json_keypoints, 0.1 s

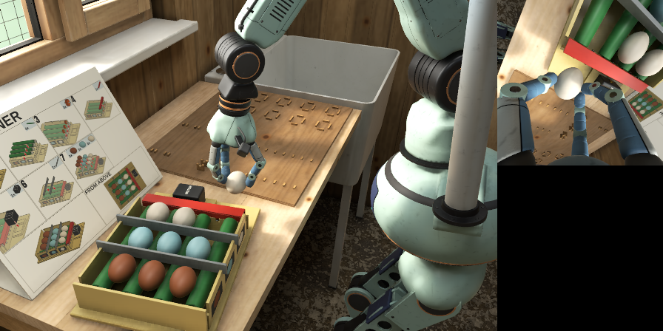R 347 253 114, 10 5 -99, 98 15 10, 29, tips 0 -47 147, 9 5 147, -10 5 147. Base. Camera -12 955 650, 34 -77 -55, -91 -41 0
{"arm": {"points": [335.5, 247.3, 233.1, 322.9, 249.0, 111.3, 371.2, 256.5, 116.3], "thumb": [0.0, -47.0, 146.6], "index": [8.9, 4.7, 146.8], "middle": [-9.5, 4.8, 147.3]}, "base": [0.0, 0.0, 0.000]}

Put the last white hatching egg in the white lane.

{"arm": {"points": [339.9, 299.4, 235.0, 335.2, 302.9, 113.9, 369.2, 308.7, 117.7], "thumb": [0.0, -39.1, 146.0], "index": [4.8, 0.7, 144.1], "middle": [-5.0, 0.5, 144.6]}}
